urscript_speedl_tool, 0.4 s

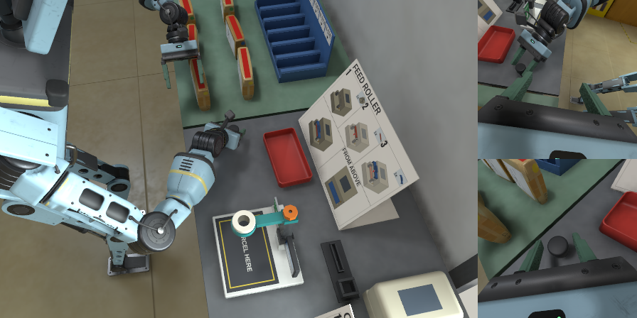R -30 1066 776, 35 61 71, 90 0 -44, 58. L -180 925 854, 15 58 -80, -99 1 -17, 93. Base. Camera 1875, -1 85 52, 100 1 0

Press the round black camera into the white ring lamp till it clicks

speedl(in_tool([0.000, -0.001, 0.003, 0.00, 0.00, 0.00]), a=5) # right
rq_move(122) # right
speedl(in_tool([0.000, 0.000, 0.000, 0.00, 0.00, 0.00]), a=5) # left
rq_move(39) # left
set_base([0.000, 0.000, 0.000])
